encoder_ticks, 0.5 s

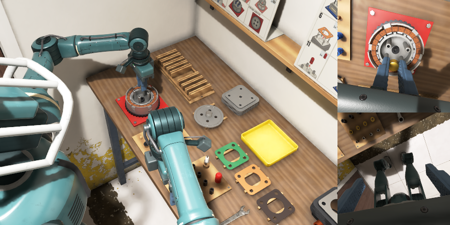R joints 112 25 -81 109 -65 100 -93, 349 -48 288, 0 0 -100, 0 -100 0, 110. L joints 60 77 -55 97 84 -96 30, 419 454 113, -1 1 -100, -20 98 1, 17. Torso joints 401. Base. Camera 214 -482 1047, 21 63 -75, 95 -32 0
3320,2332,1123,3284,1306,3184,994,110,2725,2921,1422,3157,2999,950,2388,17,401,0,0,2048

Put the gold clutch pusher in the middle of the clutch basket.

3320,2331,1123,3284,1306,3185,994,110,2712,2925,1417,3152,2990,969,2374,0,401,0,0,2048
